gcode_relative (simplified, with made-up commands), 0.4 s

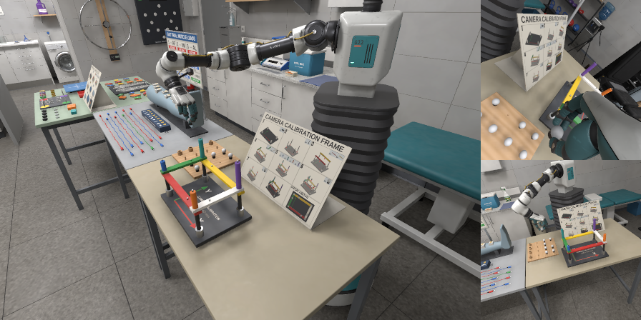R 316 -630 1050, 0 0 -100, 39 92 0, 18, tips 16 29 124, 24 62 126, 6 62 125, -10 41 61, -21 40 56. Base. Camera 1176 9 1466, -77 -37 -52, -41 91 -4

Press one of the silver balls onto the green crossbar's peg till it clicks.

G91 G1 X36.7 Y-9.2 Z15.7 A0.2 B-0.3 C-4.5 S14.1
